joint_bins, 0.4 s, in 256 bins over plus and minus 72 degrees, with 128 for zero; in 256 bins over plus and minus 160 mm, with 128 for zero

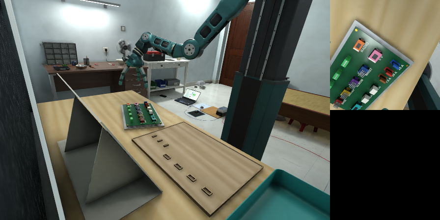R joints 53 30 73 31 -78 128, 430 -368 149, 0 0 -100, -100 1 0, 148, tips 0 -84 153, 73 42 153, -73 42 152. Torso joints 801. Base. Camera 681 582 400, -40 -83 -39, -91 41 7

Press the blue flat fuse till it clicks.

done
